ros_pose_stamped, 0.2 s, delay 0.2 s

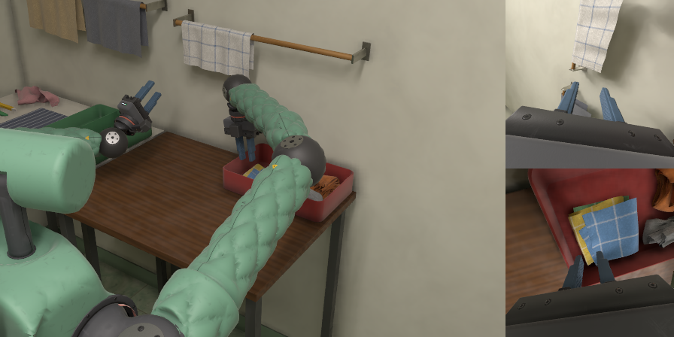R 927 160 92, 0 -17 -98, -2 -98 17, 25. L 839 444 265, 87 0 50, 50 0 -87, 40. Camera -357 -710 903, 73 48 -48, 56 -83 2
right_pose: {position: {x: 0.9268, y: 0.1599, z: 0.0918}, orientation: {x: 0.996, y: -0.008, z: -0.002, w: 0.087}}
right_gripper: {position: 0.0253}
left_pose: {position: {x: 0.8389, y: 0.4435, z: 0.2649}, orientation: {x: -0.356, y: 0.354, z: -0.612, w: 0.611}}
left_gripper: {position: 0.0403}

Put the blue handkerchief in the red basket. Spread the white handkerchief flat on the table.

right_pose: {position: {x: 0.9172, y: 0.1592, z: 0.1149}, orientation: {x: 0.997, y: -0.056, z: -0.017, w: 0.052}}
left_pose: {position: {x: 0.8390, y: 0.4440, z: 0.2646}, orientation: {x: -0.357, y: 0.355, z: -0.612, w: 0.610}}
